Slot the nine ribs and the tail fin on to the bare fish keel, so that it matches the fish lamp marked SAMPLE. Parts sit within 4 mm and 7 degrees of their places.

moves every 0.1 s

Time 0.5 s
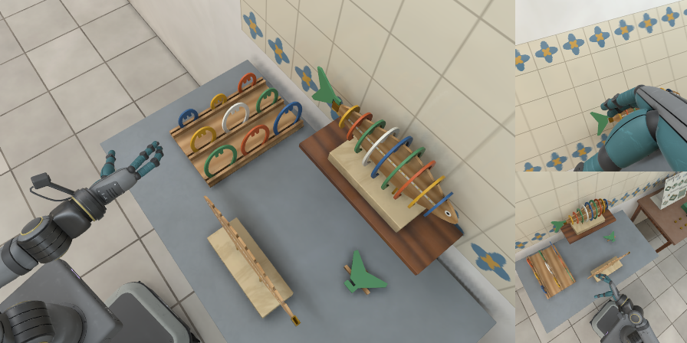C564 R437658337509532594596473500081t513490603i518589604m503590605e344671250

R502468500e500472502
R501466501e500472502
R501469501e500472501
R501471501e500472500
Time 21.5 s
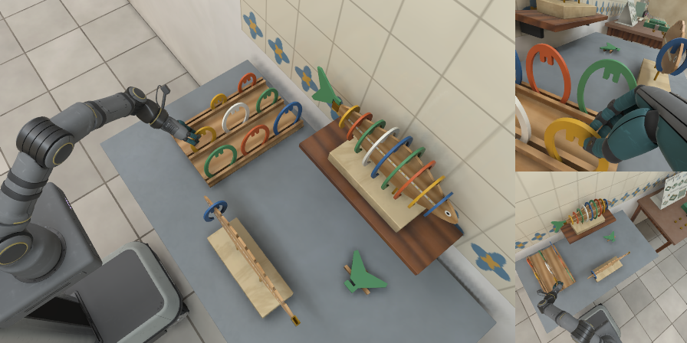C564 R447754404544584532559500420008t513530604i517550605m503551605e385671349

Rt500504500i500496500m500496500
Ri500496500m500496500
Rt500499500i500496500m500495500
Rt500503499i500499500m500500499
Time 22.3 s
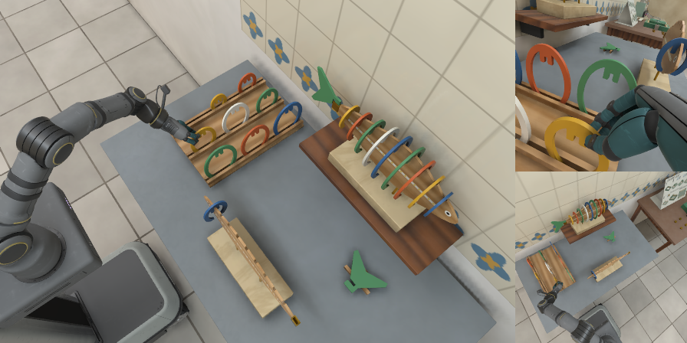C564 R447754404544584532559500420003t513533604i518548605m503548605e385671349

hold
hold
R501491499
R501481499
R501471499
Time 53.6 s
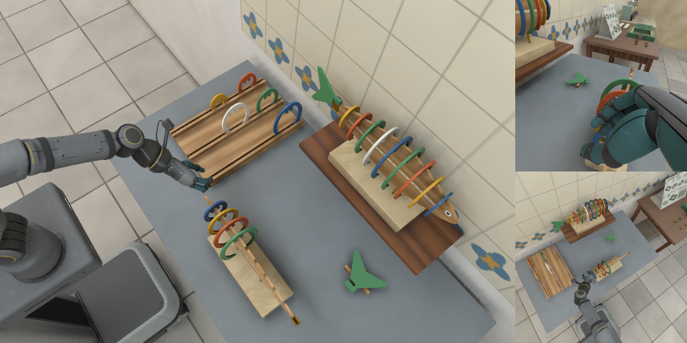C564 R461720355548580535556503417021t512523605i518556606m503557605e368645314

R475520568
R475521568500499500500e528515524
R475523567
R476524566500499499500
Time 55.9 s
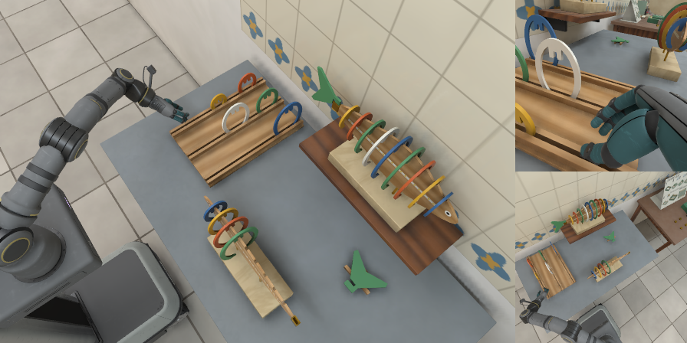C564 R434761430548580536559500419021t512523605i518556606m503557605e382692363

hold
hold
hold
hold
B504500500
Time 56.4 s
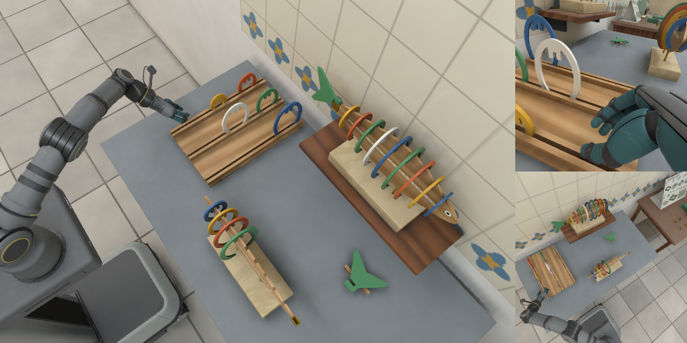C564 R434761430549580536559500419021t512523605i518556606m503557605e382692362

B517499500
B532498500
B544497500
B547497500
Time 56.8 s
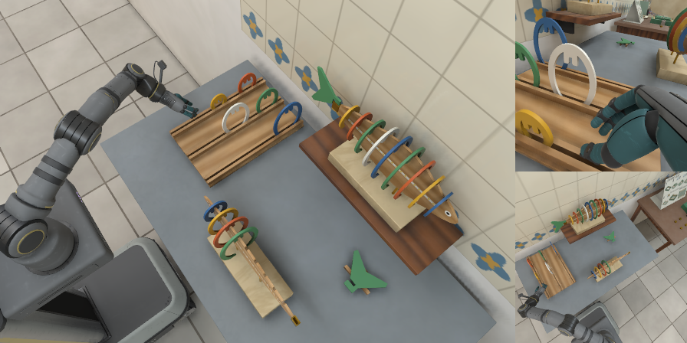C564 R444761436549580536559500419021t512523605i518556606m503557605e392692369

B540497500
B526498500
hold
hold
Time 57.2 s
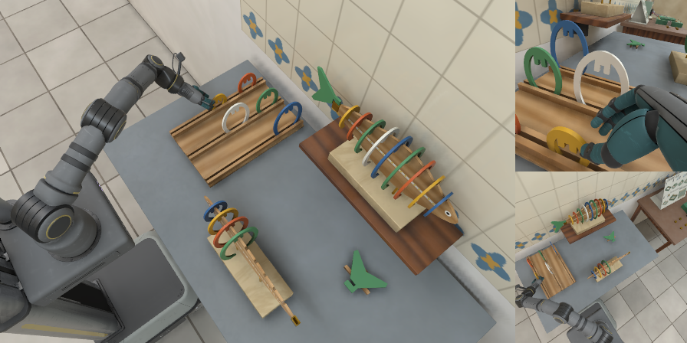C564 R455761443548580536559500419021t512523605i518556606m503557605e402692376

hold
hold
hold
hold
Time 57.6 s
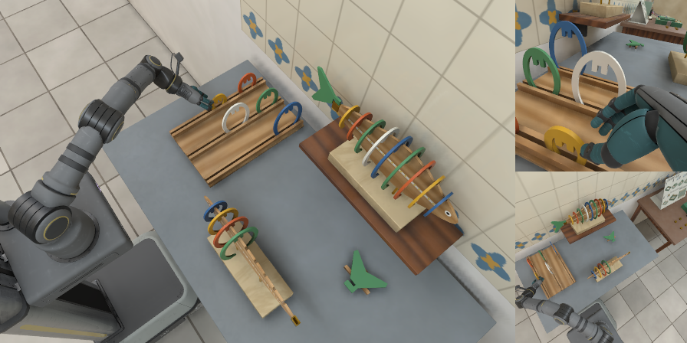C564 R454761442548580536559500419021t512523605i518556606m503557605e402692375

hold
R503505502t500503500i500497500m500496500
R506511505t501506498i500496499m500498499
R508515507t500502500i500497500m500498500
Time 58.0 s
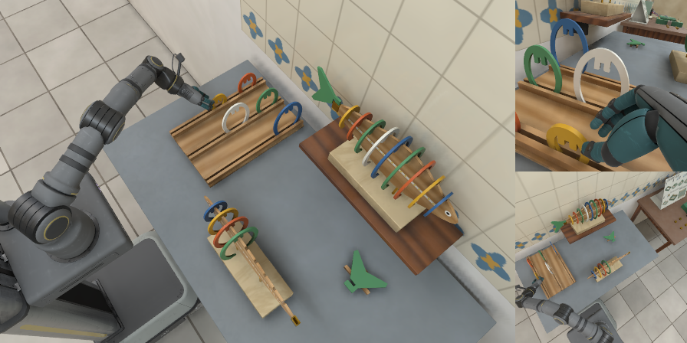C564 R455763444548580536559500419015t513526604i518553605m503554605e402694376

R509514506i500499500m500499500
R507510504
R505506503
hold
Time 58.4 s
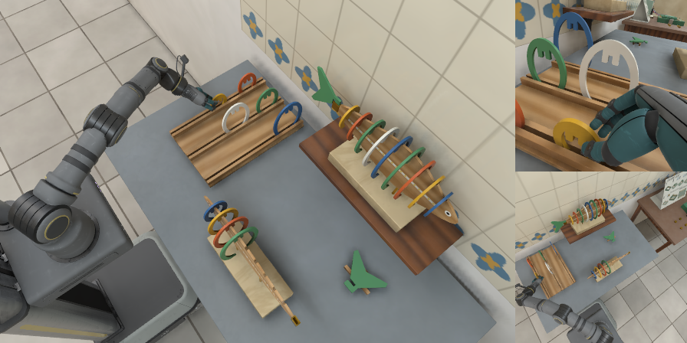C564 R457766445548580536559500419016t512525605i518553605m503554605e401700378

hold
hold
Rt500504500i500497500m500497500
R500500499t500506500i500495500m500495500
Rt500506500i500495500
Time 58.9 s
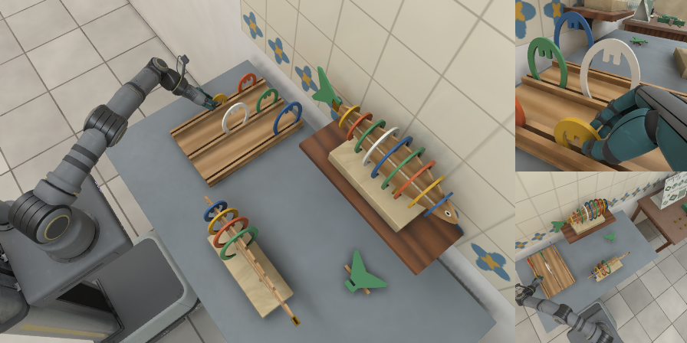C564 R457767445548580536559500419011t512528605i518551606m503551605e401701378

Rt500506500i500494500m500495500
Rt500506500i500494500m500495500
Rt500502500i500496500m500495500
Rt501505498i500497498m501499499
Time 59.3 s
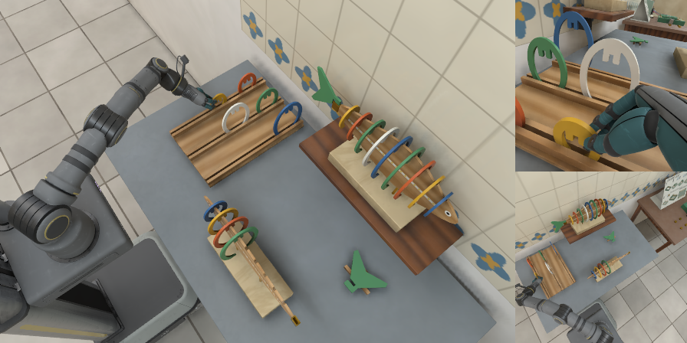C564 R457767445549580536559500419003t512531606i518546606m503547606e401701378

Rt501510496i499495497m501499498
Ri499496498
Rt501509497
R501499499t501507497
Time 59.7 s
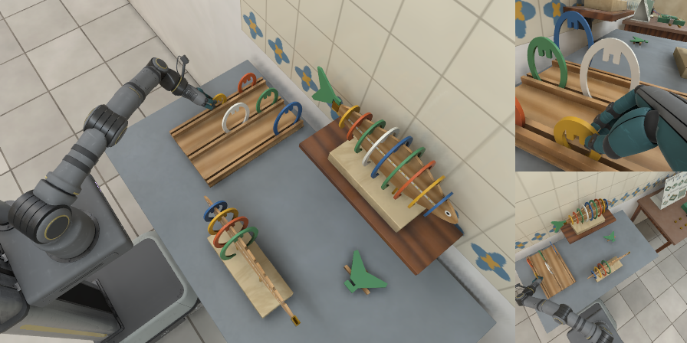C564 R457767445548580536559500419002t513533605i517547606m504548605e401701378

hold
hold
hold
R500490499
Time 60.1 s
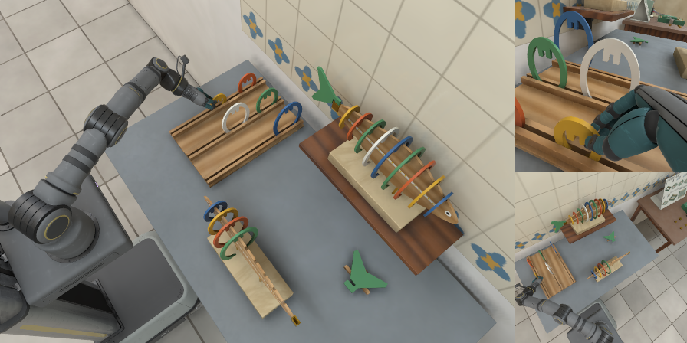C564 R457767445548580536559500419002t513532604i517547606m504548605e401701378

R500480499
R500471499
R501465498
R501456494
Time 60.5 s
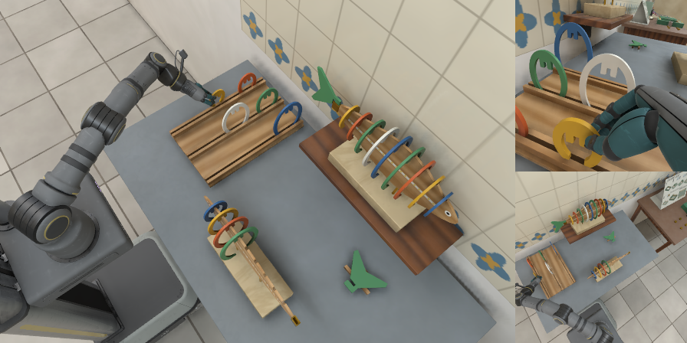C564 R457759445548580536559500419002t513532604i517547606m504548605e401696376

R502448488
R503444477
R503444466
R504448456
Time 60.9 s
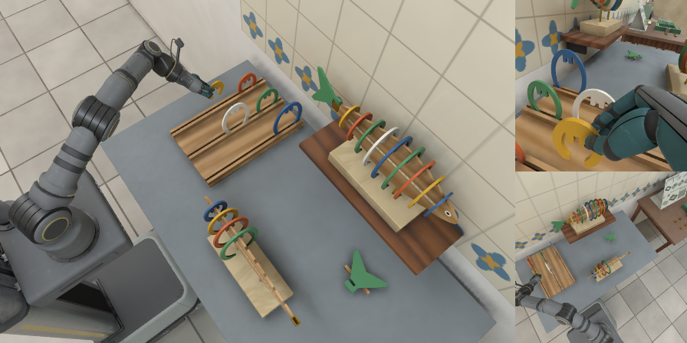C564 R457742439548580536559500420002t513532604i517547606m504548605e403680370

R505453449
R505459443
R506464439
R506468436
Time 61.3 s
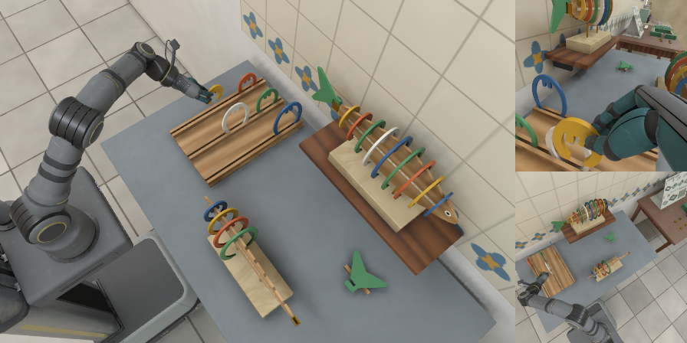C564 R459728422548579537560501420002t513532604i517547606m504548605e402662354

R506472435
R506475434
R506478433
R506480432
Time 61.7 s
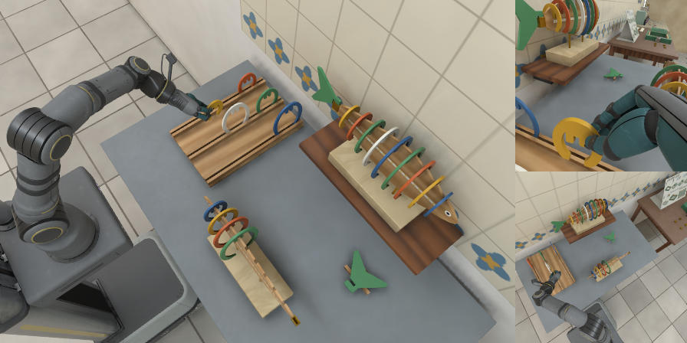C564 R461719401548579537560501420002t513532604i517547606m504548605e394650338

R506481432
R506483432
R506485433t500506499i500494498
R506487437
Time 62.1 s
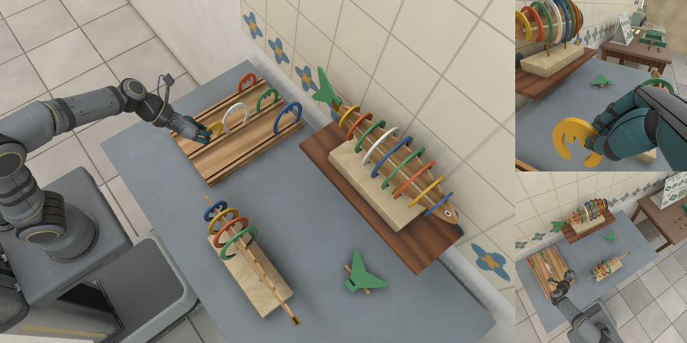C564 R463713379548580536559501420002t513532604i517547606m504548605e378643327

R506489443
R505492454
R504494465t501508498
R503497479
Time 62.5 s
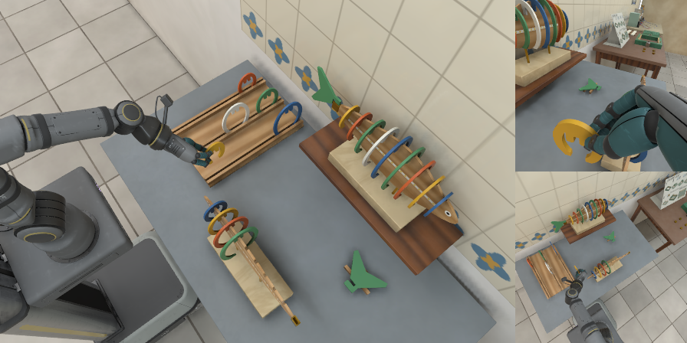C564 R464710362548580536559501420003t512532605i518546606m504548605e366643323

hold
R501500496
hold
hold
hold
